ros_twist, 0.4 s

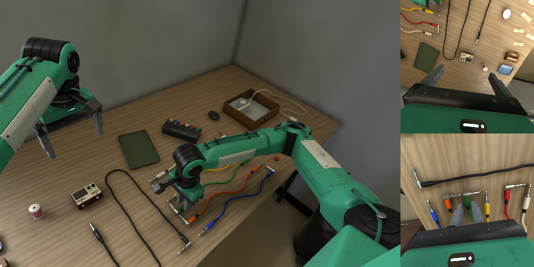R 490 -200 33, -1 0 -100, 100 -8 -1, 22. L 693 -11 291, 0 0 -100, 0 100 0, 110. Camera 224 149 735, 43 -61 -67, -75 -65 12

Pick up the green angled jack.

right_twist: {linear: {x: -0.003, y: -0.002, z: -0.048}, angular: {x: 0.00, y: 0.00, z: 0.00}}
right_gripper: {position: 0.022}
left_twist: {linear: {x: 0.000, y: 0.000, z: 0.000}, angular: {x: 0.00, y: 0.00, z: 0.00}}
left_gripper: {position: 0.110}
